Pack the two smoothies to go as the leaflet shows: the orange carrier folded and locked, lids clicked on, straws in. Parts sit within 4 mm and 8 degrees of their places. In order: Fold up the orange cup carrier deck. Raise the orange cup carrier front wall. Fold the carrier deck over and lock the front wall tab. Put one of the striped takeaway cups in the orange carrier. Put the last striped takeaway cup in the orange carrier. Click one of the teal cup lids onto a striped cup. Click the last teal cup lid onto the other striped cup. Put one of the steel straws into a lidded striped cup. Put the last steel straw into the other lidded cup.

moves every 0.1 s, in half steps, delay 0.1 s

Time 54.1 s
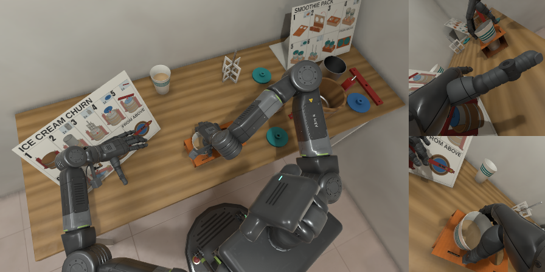C565 R514711342500600500459500591093t514492624i522602625m504597626r487598622l473596607e584641367 L442719328516598512422520441096t623489537i524372612m504364616r485372612l461377585e435688238

Rt501495499i499502500l499508496
Rt501496499i499503499l499507496
Rt501498499l500504498
R503498499t501500500
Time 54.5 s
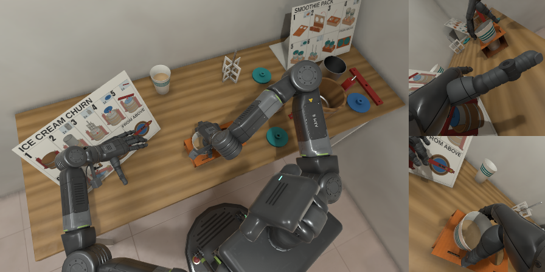C565 R514711342500600500459500591096t515487623i521608623m504606626r487606622l472602603e584641367 L442719328516598512422520441096t623489537i524372612m504364616r485372612l461377585e435688238

Ri500499500
R503490499
R503474499i500498500
R502458501i500498501
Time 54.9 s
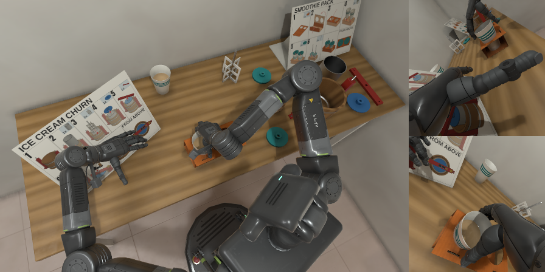C565 R514709342500600500459500591096t516488623i521606623m504606626r487606622l472604602e584640366 L442719328516598512422520441096t623489537i524372612m504364616r485372612l461377585e435688238

R502448501i500499501
R503446499i500500501
R503448499
R503460499e512480492
